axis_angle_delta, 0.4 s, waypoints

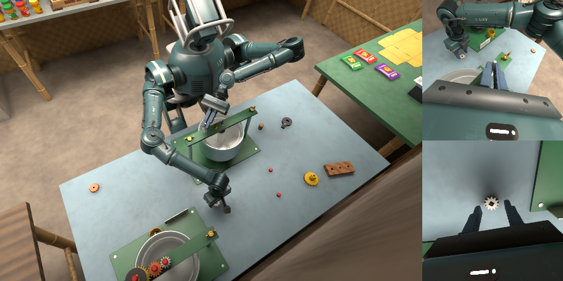R 580 -227 34, -1 0 -100, 8 -100 0, 50. L 344 -145 274, 43 -74 -51, -86 -50 0, 7. Base. Camera 839 -469 1061, -45 32 -84, 53 85 5

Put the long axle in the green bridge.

right position: 0.1 0.0 -0.1
left position: 0.0 0.0 -1.0; rotation: -0.92 -0.38 0.07 0.8; gripper: 0.0
base: 0.1 0.0 0.0
